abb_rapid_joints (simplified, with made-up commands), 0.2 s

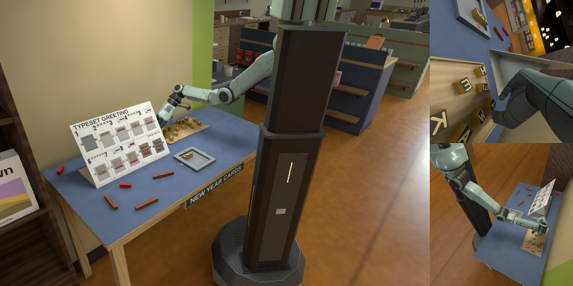R joints -49 37 48 49 -81 -130, 389 594 51, 11 49 -86, -95 30 5, 18, tips 19 30 149, 20 82 150, 8 52 89, -13 49 80. Torso joints 721. Base. Camera -1082 460 835, 85 -12 -51, -11 -99 4
MoveAbsJ [-48.5,37.5,48.2,49.0,-81.1,-129.6], v10, fine, tool0;
g_MoveTo 17.8;
Set_thumb [19.3,30.0,148.5];
Set_index [20.3,81.8,150.1];
Set_middle [7.6,52.1,88.9];
Set_ring [-13.3,48.6,79.8];
Set_torso [721.1];
Set_base [0.0,0.0,0.0];

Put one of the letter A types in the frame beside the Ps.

MoveAbsJ [-48.8,37.2,47.7,48.6,-79.9,-129.7], v40, fine, tool0;
g_MoveTo 17.6;
Set_thumb [18.6,29.3,148.5];
Set_index [19.8,81.0,150.1];
Set_middle [7.4,52.3,89.2];
Set_ring [-13.3,48.6,79.9];
Set_base [-0.3,0.0,0.0];
